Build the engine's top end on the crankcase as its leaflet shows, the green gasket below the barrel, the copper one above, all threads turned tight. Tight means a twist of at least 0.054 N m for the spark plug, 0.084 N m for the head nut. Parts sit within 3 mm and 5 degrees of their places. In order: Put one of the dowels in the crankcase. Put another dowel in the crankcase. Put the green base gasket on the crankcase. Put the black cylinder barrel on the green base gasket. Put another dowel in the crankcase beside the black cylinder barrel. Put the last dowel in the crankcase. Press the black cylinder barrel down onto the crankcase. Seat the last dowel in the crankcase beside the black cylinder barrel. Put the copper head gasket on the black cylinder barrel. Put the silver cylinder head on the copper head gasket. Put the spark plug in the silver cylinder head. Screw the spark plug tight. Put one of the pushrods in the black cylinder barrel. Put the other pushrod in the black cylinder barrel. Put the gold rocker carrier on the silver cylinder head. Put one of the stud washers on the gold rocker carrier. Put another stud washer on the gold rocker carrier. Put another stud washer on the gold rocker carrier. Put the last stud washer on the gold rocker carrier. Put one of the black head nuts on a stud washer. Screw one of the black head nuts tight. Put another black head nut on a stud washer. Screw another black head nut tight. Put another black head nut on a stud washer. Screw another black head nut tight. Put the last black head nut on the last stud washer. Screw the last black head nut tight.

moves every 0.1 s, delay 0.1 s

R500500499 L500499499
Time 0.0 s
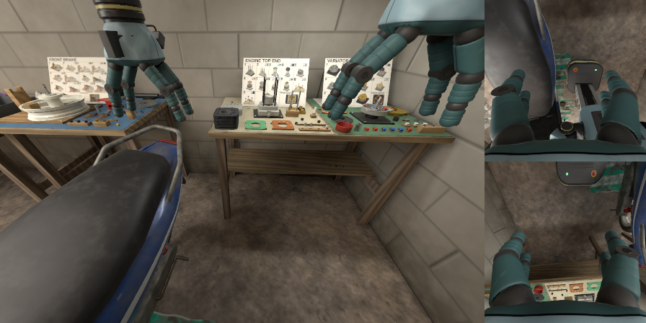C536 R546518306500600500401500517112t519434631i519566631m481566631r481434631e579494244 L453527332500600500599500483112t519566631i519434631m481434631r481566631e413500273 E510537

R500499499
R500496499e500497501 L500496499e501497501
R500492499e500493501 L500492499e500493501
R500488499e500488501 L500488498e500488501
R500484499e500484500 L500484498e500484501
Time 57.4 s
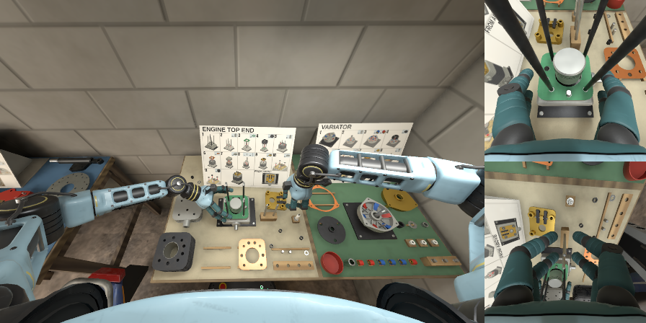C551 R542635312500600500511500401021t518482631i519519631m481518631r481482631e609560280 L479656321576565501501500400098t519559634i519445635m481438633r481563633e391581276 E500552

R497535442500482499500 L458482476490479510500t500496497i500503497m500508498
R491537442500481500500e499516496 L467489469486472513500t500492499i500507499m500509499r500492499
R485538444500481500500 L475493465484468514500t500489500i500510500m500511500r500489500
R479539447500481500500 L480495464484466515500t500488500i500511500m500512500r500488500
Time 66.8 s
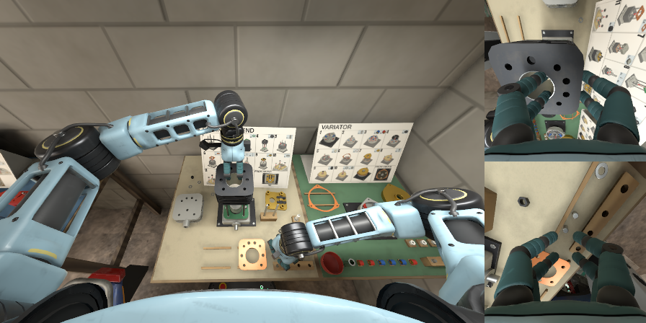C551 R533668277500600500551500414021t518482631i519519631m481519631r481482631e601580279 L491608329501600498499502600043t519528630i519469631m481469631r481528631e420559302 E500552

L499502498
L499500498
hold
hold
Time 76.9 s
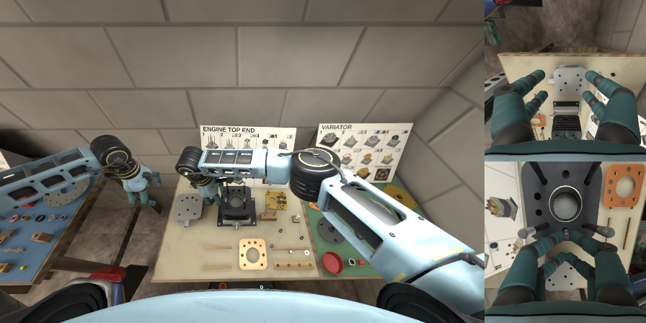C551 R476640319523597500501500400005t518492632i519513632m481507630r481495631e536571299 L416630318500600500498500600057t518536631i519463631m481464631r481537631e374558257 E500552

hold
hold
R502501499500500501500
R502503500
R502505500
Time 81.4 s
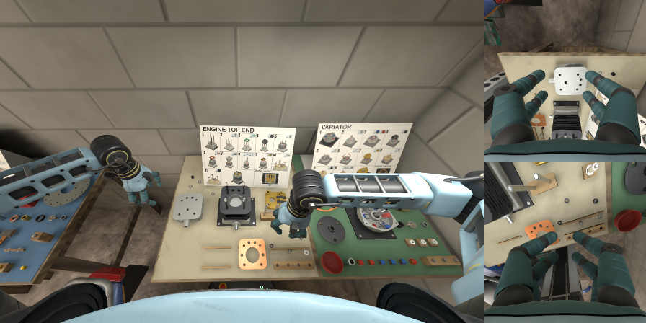C551 R535637289498600491596499473021t518481631i519519631m481518631r481481631e608566280 L416629319500600500498500600057t518536631i519463631m481464631r481537631e374558257 E500552

R526567487496478501500
R522562489497482501500
R516553492498487501500
R510542495
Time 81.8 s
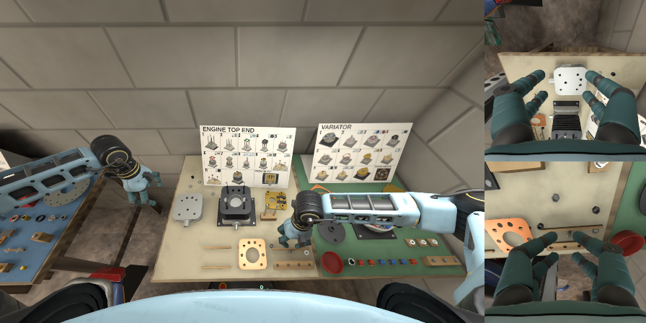C551 R543659286500599485600499497021t518481631i519519631m481518631r481481631e610572275 L416629318500600500498500600057t518536631i519463631m481464631r481537631e374558257 E500552

R504528497
R502515498
hold
hold
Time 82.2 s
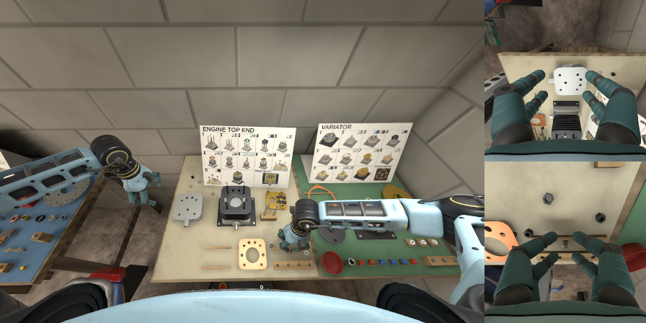C551 R544668285500599484600500501021t518481631i519519631m481518631r481481631e608576275 L416629318500600500498500600057t518536631i519463631m481464631r481537631e374558257 E500552

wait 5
R500500499
R499500500
hold
hold
hold
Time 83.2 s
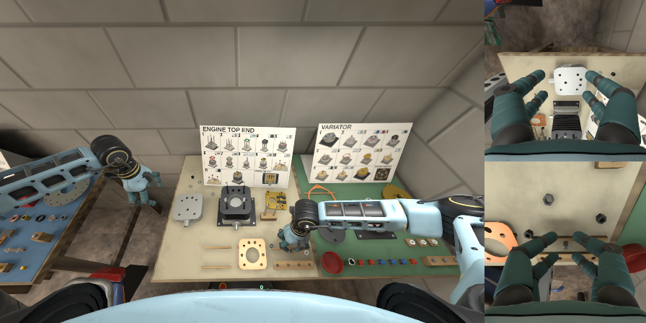C551 R544669285500599484600500501021t518481631i519519631m481518631r481481631e608576275 L416629318500600500498500600057t518536631i519463631m481464631r481537631e374558257 E500552

hold
R501506499e497500504
R500512499
R500517500
R500517500
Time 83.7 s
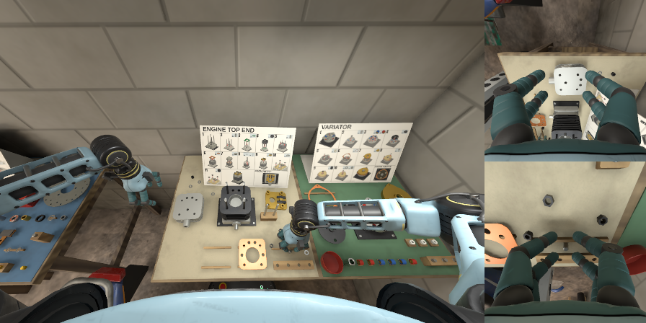C551 R544670285500599484600500501021t518481631i519519631m481518631r481481631e607577276 L416629318500600500498500600057t518536631i519463631m481464631r481537631e374558257 E500552

R500512500500500501500
hold
hold
Rt500505500i500494500m500495500r500505500
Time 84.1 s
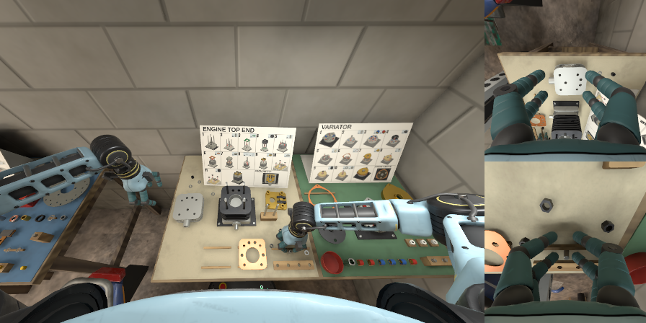C551 R544675285500599484600500501021t518481631i519519631m481518631r481481631e606578276 L416629318500600500498500600057t518536631i519463631m481464631r481537631e374558257 E500552

hold
Rr500505500
Rt500505500i500494500m500495500r500505500
Rt500505500i500494500m500495500r500505500
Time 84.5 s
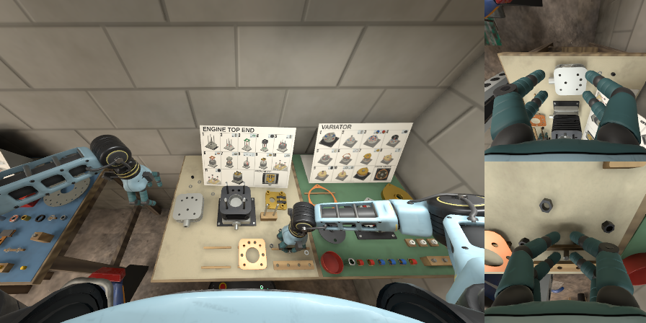C551 R544675285500599484600501501012t518486631i519514631m481514631r481485631e606579276 L416629318500600500498500600057t518536631i519463631m481464631r481537631e374558257 E500552

Rt500505500i500494500r500505500
Rt500505500i500494500m500495500r500505500
Rt500505500i500495500m500501500r500500499
Rt500503500i500498499m500498499r500502499
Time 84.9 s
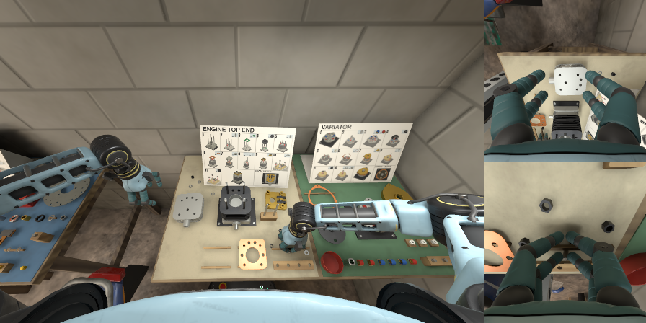C551 R544675285500599484600501501000t518491631i519508631m481511631r481489632e606578276 L416629318500600500498500600057t518536631i519463631m481464631r481537631e374558257 E500552

Rt500502498i500495497m500493497r500507497
Rm500493497r500507498
Rt500502498i500494497m500493498r500507498
Rt500503499
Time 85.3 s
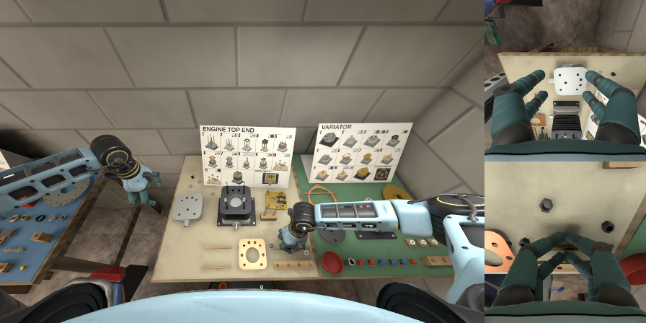C551 R544675285500599484600501501000t518493630i519506631m481507630r481493630e606578276 L416629318500600500498500600057t518536631i519463631m481464631r481537631e374558257 E500552

hold
Rm500497499
Rt500501499i500497498m500498499r500502499
Rt500496500i500503500m500504500r500496500
Rt500491501i500510501m500510501r500490501
Rt500489501i500513501m500511501r500489501
Rr500491501
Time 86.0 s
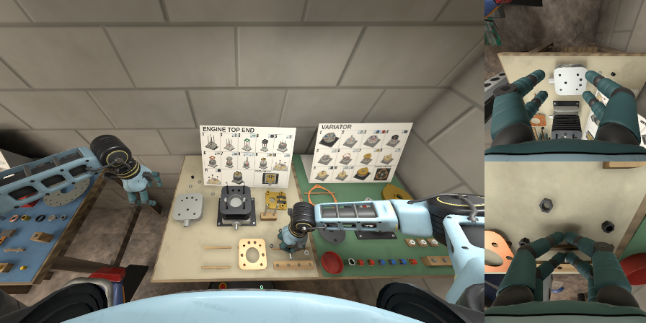C551 R544675285500599484600501501002t518490630i519508631m481510630r481491630e606578276 L416629318500600500498500600057t518536631i519463631m481464631r481537631e374558257 E500552

Rt500496500i500506500
hold
hold
R501493499
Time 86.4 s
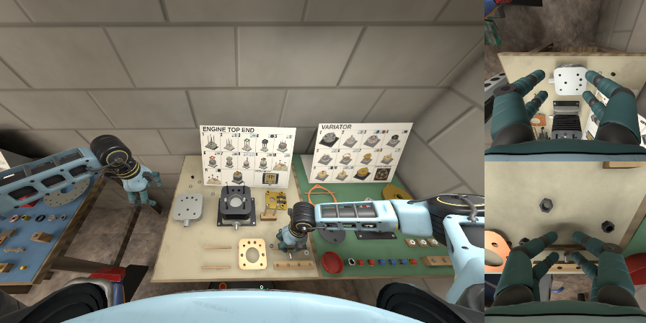C551 R544675285500599484600501501021t518482631i519518631m481518631r481482631e606578276 L416629318500600500498500600057t518536631i519463631m481464631r481537631e374558257 E500552

R501482499
R501473499
R500470499
hold
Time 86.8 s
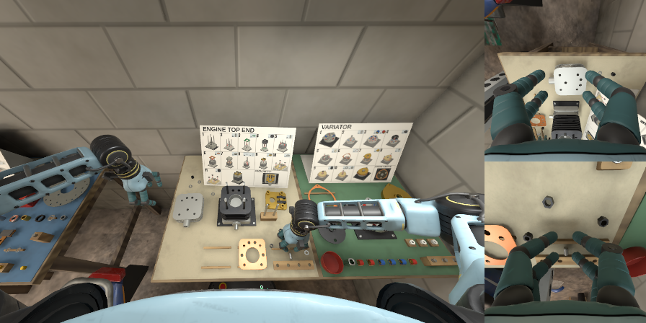C551 R544669285499599485600501501021t518482631i519518631m481518631r481482631e607576276 L416629318500600500498500600057t518536631i519463631m481464631r481537631e374558257 E500552

R500498499
R501509499
R501510499
hold
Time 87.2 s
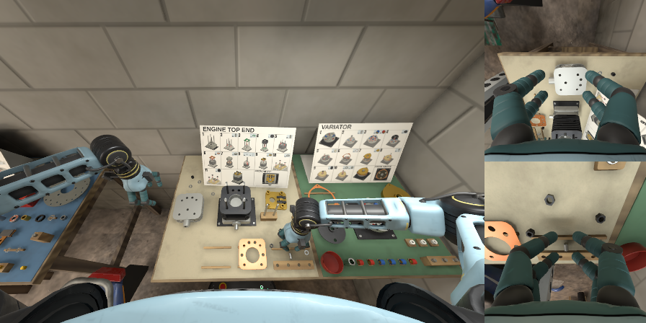C551 R544668285500599484600501501021t518482631i519518631m481518631r481482631e608575275 L416629318500600500498500600057t518536631i519463631m481464631r481537631e374558257 E500552

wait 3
R500500499
hold
hold
Rt500497501i500503501m500503501r500497501
Rt500486503i500514503m500514503r500486503
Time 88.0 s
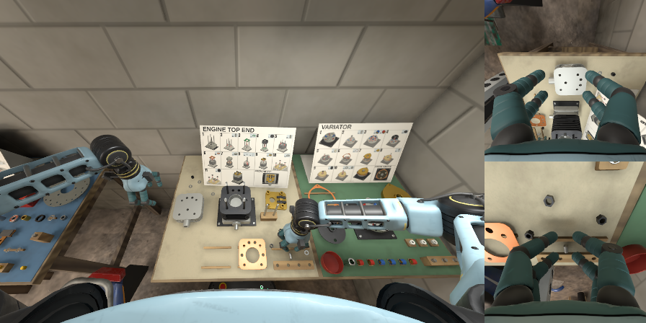C551 R544669285500599484600501501021t518482631i519518631m481518631r481482631e608576275 L416629318500600500498500600057t518536631i519463631m481464631r481537631e374558257 E500552

Rt500470503i500531503m500531503r500469503
Rt500461500i500541500m500541500r500459500
Rt500465497i500537497m500537497r500463497
hold
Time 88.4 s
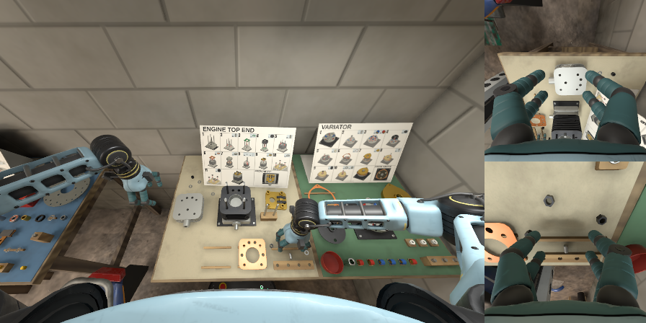C551 R544669285500599484600501501084t518449634i519549635m481549635r481451635e608576275 L416629318500600500498500600057t518536631i519463631m481464631r481537631e374558257 E500552

hold
hold
hold
R500489499t500512500i500488500m500488500r500511500
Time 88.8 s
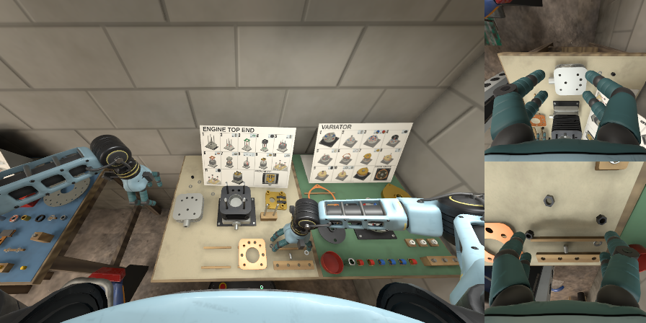C551 R544669285500599484600501501112t518434631i519565631m481565631r481435631e608576275 L416629318500600500498500600057t518536631i519463631m481464631r481537631e374558257 E500552

R500477499i500488500m500488500
R500462498502499500500t500511500i500489500m500489500r500511500
R501459495504499499500t500510499i500490499m500490499r500510499
R501485489510498499500t500511498i500489499m500489499r500510499
